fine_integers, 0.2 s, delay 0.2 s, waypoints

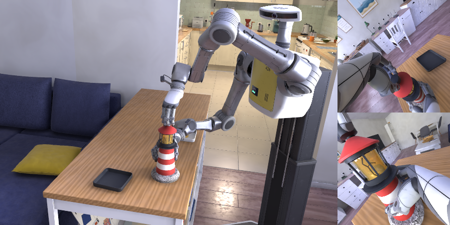R 575 -3 99, 22 86 -47, 97 -25 0, 72, tips 11 5 134, 25 91 135, 7 95 135, -11 95 131. L 574 -1 281, 0 -2 -100, -54 -84 1, 22, tips 15 -31 134, 25 -69 136, 6 -69 135, -11 -63 131. Base. Camera 935 1277 829, -26 -90 -36, -97 26 4
57545,-273,9925,-17821,-13791,-10701,7151,1121,542,13375,2528,9146,13540,674,9480,13524,-1093,9518,13119,57392,-70,28057,29994,-8780,71,2205,1531,-3067,13384,2496,-6930,13566,639,-6854,13467,-1111,-6339,13134,0,0,0

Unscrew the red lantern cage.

57531,-251,9942,-17811,-13792,-10792,5648,1330,4406,12791,2401,6949,13239,574,8380,13424,-1125,8874,13114,57468,-84,27971,30874,-5759,-88,696,1631,-6367,12084,2231,-4786,12679,647,-6052,13166,-1112,-6334,13136,72,35,-2
